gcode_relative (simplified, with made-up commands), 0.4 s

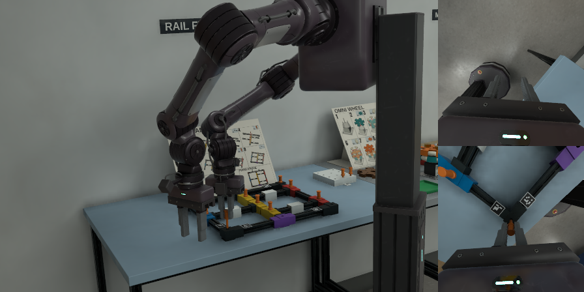R 380 84 81, 0 0 -100, -99 -16 0, 15. L 300 396 151, 0 0 -100, 98 -17 0, 44. Base. Camera -315 1323 602, 48 -85 -21, -87 -48 -6

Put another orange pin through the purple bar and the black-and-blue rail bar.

T1 G91 G1 X-0.1 Y0.6 Z-23.0 A0.0 B0.0 C0.0 S0.4
